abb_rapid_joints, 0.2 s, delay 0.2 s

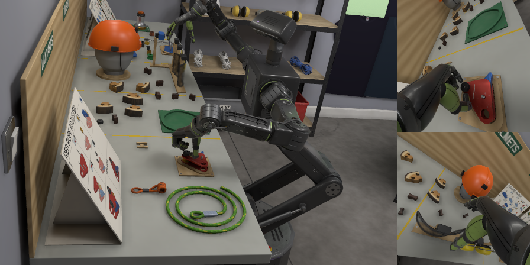R joints 123 67 -74 113 -89 104 -130, 395 -303 1081, 0 1 -100, 100 -9 0, 96, tips 15 -12 123, 21 106 124, 4 106 125, -13 107 122, -28 104 102. L joints 129 89 -118 88 121 -81 -56, 396 468 889, 0 -1 -100, -56 83 -1, 18, tips 17 -24 107, 17 -70 107, 6 -43 74, -10 -40 66, -22 -40 59. Torso joints 261. Base. Camera 570 1849 1659, -13 -89 -44, -99 9 12
T_ROB_R: MoveAbsJ [122.7,67.2,-74.1,113.4,-88.8,103.7,-129.7], vmax, fine, tool0;
T_ROB_R: g_MoveTo 96.0;
T_ROB_R: Set_thumb [15.0,-12.0,123.1];
T_ROB_R: Set_index [21.1,105.7,124.2];
T_ROB_R: Set_middle [4.0,106.3,125.3];
T_ROB_R: Set_ring [-12.5,106.7,121.6];
T_ROB_R: Set_little [-28.1,104.4,102.2];
T_ROB_L: MoveAbsJ [129.2,89.1,-117.8,87.7,121.5,-80.8,-56.5], vmax, fine, tool0;
T_ROB_L: g_MoveTo 18.0;
T_ROB_L: Set_thumb [17.3,-23.7,106.6];
T_ROB_L: Set_index [17.0,-70.2,107.3];
T_ROB_L: Set_middle [6.3,-43.3,74.1];
T_ROB_L: Set_ring [-9.7,-40.4,66.0];
T_ROB_L: Set_little [-21.6,-39.5,59.0];
Set_torso [260.6];
Set_base [0.0,0.0,0.0];

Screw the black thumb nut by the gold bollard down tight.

T_ROB_R: MoveAbsJ [122.6,67.4,-74.1,113.6,-88.9,103.5,-129.7], vmax, fine, tool0;
T_ROB_R: Set_thumb [14.9,-12.0,123.1];
T_ROB_L: MoveAbsJ [130.5,99.7,-112.7,110.2,87.7,-72.1,5.0], vmax, fine, tool0;
T_ROB_L: Set_thumb [17.3,-23.7,105.9];
T_ROB_L: Set_index [17.0,-70.0,107.2];
T_ROB_L: Set_middle [6.3,-43.3,74.2];
T_ROB_L: Set_ring [-9.7,-40.4,65.5];
T_ROB_L: Set_little [-21.4,-39.5,58.4];
Set_torso [261.8];
Set_base [0.0,-0.1,0.0];
